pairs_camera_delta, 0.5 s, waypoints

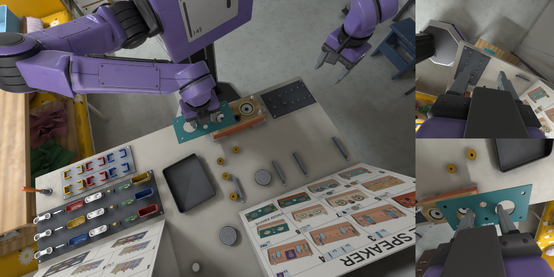R -14 -58 632, 7 30 95, -94 33 -4, 54. L 371 -204 622, 11 36 93, 58 74 -35, 63. Base. Camera 685, -11 -36 -93

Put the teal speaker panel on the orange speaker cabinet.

R: position x=+99 y=-45 z=+23 rotation rx=+0.0 ry=+0.4 rz=-1.7 grip=-14 | L: position x=+0 y=+0 z=+0 rotation rx=+0.0 ry=-0.1 rz=+0.0 | base forward=+0 left=+0 turn_left=+0.0
